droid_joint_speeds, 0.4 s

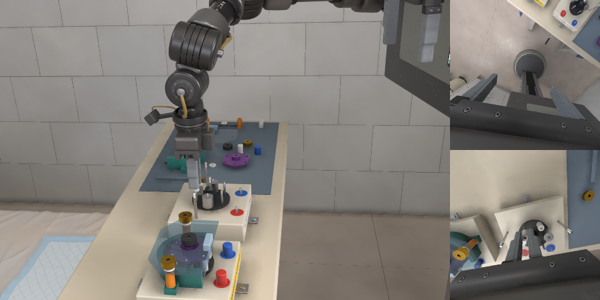R joints 96 -1 -115 65 -70 16 -4, 596 -49 103, 0 0 -100, -31 -95 0, 13. L joints 143 27 -83 144 -59 51 -135, 256 142 403, 0 0 -100, 0 -100 0, 110. Torso joints 828. Base. Camera 684 932 623, -14 -90 -42, -98 18 -4

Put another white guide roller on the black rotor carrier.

[-0.02, -0.01, -0.01, -0.02, 0.01, -0.01, -0.01, 1.00, 0.00, 0.00, 0.00, 0.00, 0.00, 0.00, 0.00, 0.00, 0.000, 0.000, 0.000, 0.000]
